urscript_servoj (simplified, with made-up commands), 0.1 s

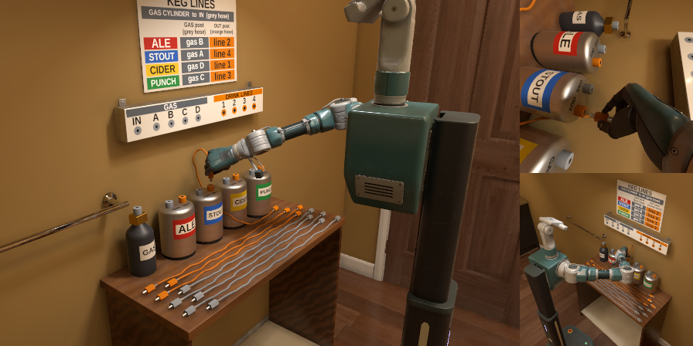R joints 81 52 -99 96 22 -29 8, 694 -187 248, 71 -34 -62, 46 89 4, 6, tips 14 31 125, 16 58 126, 7 45 62, -10 44 56, -22 42 51. Torso joints 785. Base. Camera -152 961 727, 46 -83 -32, -87 -49 1
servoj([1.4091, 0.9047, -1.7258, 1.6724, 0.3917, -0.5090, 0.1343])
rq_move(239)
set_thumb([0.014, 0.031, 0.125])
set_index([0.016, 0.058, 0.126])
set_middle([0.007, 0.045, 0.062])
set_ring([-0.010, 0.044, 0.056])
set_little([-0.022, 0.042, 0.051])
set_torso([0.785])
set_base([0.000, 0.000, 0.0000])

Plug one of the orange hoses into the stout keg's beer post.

servoj([1.3470, 0.9114, -1.6750, 1.6712, 0.3101, -0.4873, 0.1901])
rq_move(255)
set_thumb([0.018, 0.053, 0.117])
set_index([0.019, 0.037, 0.117])
set_middle([0.007, 0.045, 0.063])
set_ring([-0.010, 0.044, 0.055])
set_little([-0.021, 0.042, 0.051])
